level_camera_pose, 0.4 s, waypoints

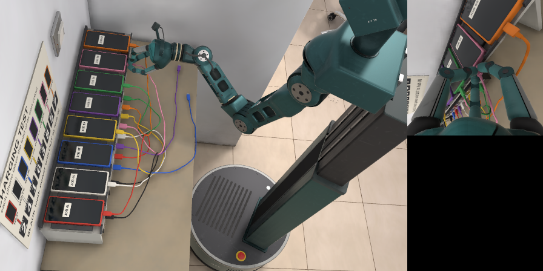R -68 1081 850, -82 57 0, 57 82 0, 3, tips 0 -3 147, 12 7 152, -11 6 152. Base. Camera 1228, 15 87 47, 99 -17 0
R483770463418557500557582500003t500500500i500500500m500500500 B500500500

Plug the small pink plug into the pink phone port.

R481770463412548499548588502000i485491491m515492491
